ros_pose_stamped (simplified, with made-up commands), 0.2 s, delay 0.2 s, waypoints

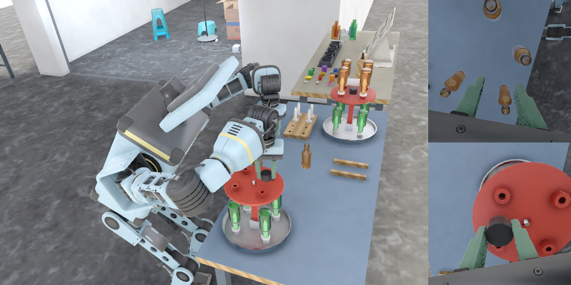R 502 -138 267, 2 -1 -100, -99 -15 -2, 34. L 455 198 220, 0 -1 -100, -98 18 0, 44. Base. Camera 701 -1032 995, -32 78 -54, 94 31 -11
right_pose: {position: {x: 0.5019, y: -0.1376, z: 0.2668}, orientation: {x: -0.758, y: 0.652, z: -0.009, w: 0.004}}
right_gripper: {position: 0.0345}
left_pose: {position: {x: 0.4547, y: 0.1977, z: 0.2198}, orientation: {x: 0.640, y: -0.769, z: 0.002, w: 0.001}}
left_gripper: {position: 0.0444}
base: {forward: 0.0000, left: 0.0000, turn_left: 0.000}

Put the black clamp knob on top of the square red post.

right_pose: {position: {x: 0.4693, y: -0.1264, z: 0.2636}, orientation: {x: -0.797, y: 0.603, z: -0.003, w: 0.001}}
right_gripper: {position: 0.0250}
left_pose: {position: {x: 0.4540, y: 0.1980, z: 0.2201}, orientation: {x: 0.637, y: -0.771, z: -0.001, w: 0.002}}
base: {forward: -0.0001, left: 0.0000, turn_left: 0.000}
